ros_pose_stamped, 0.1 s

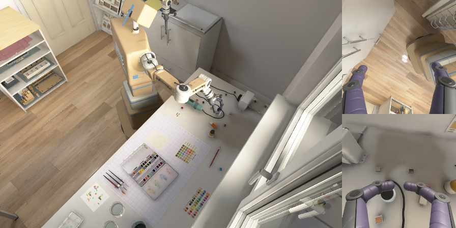R 433 -612 94, 44 -55 -71, -78 -63 0, 15, tips 0 -16 130, 0 16 131. L 370 291 192, 0 0 -100, -34 -94 0, 126, tips 0 75 146, 0 -74 147. Base. Camera -273 -1289 1406, 23 50 -84, 92 -38 2
right_pose: {position: {x: 0.4327, y: -0.6122, z: 0.0944}, orientation: {x: 0.834, y: -0.400, z: 0.344, w: 0.163}}
right_gripper: {position: 0.0154}
right_thumb: {thumb_x: 0.0000, thumb_y: -0.0161, thumb_z: 0.1304}
right_index: {index_x: 0.0000, index_y: 0.0159, index_z: 0.1306}
left_pose: {position: {x: 0.3700, y: 0.2911, z: 0.1917}, orientation: {x: -0.985, y: 0.174, z: 0.000, w: 0.000}}
left_gripper: {position: 0.1261}
left_thumb: {thumb_x: 0.0000, thumb_y: 0.0746, thumb_z: 0.1460}
left_index: {index_x: 0.0000, index_y: -0.0741, index_z: 0.1465}
base: {forward: 0.0000, left: 0.0000, turn_left: 0.000}

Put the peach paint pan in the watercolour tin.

right_pose: {position: {x: 0.4320, y: -0.6088, z: 0.0932}, orientation: {x: 0.829, y: -0.422, z: 0.334, w: 0.150}}
right_gripper: {position: 0.0162}
right_thumb: {thumb_x: 0.0000, thumb_y: -0.0162, thumb_z: 0.1305}
right_index: {index_x: 0.0000, index_y: 0.0160, index_z: 0.1310}
left_pose: {position: {x: 0.3699, y: 0.2909, z: 0.1919}, orientation: {x: -0.985, y: 0.174, z: 0.000, w: 0.000}}
